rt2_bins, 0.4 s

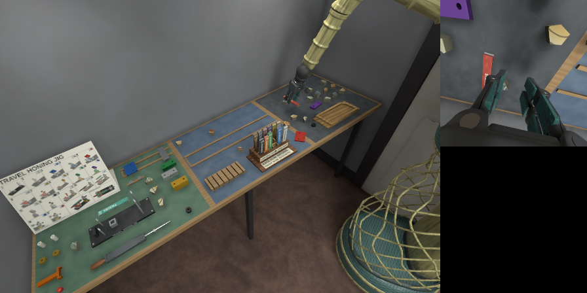R 787 -443 93, 26 -19 -95, 60 80 0, 38. Base. Camera 640 859 954, 35 -62 -71, -92 -39 -11

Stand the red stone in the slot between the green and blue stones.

0 135 100 124 141 144 128 168 128 128 128
